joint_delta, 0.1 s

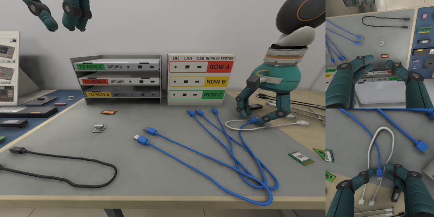R joints 72 71 -58 113 74 -86 32, 466 -270 28, 8 -7 -99, 90 44 4, 24, tips 0 -21 145, 12 20 146, -12 20 146. L joints 103 69 -54 119 103 -101 -24, 424 169 244, 9 -1 -100, 15 99 0, 28, tips 0 23 145, 12 -22 147, -12 -22 147. Torso joints 436. Base. Head 0 29. Camera 195 0 199, 88 0 -48, 0 -100 0

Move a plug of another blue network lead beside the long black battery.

R515509512508521481500501t500499501i500500500m500500500 L500500500500500500500501t500500500i500500500m500500500 B500500500
